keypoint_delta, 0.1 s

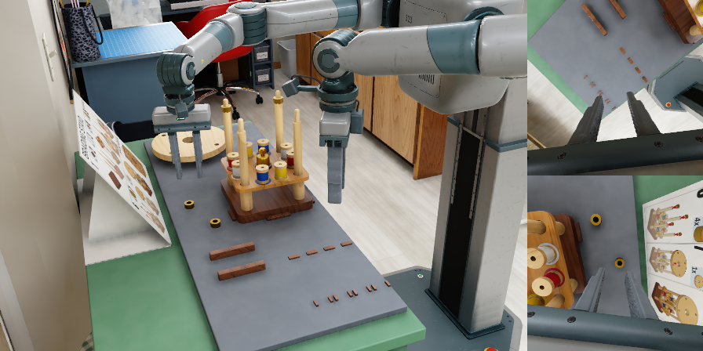R -212 639 1206, 0 100 0, -100 0 -4, 38. L 110 536 917, 0 100 0, 22 0 98, 45. Base. Camera 749, -2 48 88, 100 5 0

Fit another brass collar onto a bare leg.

R492538495498501499498500499 L500500500 B500500500
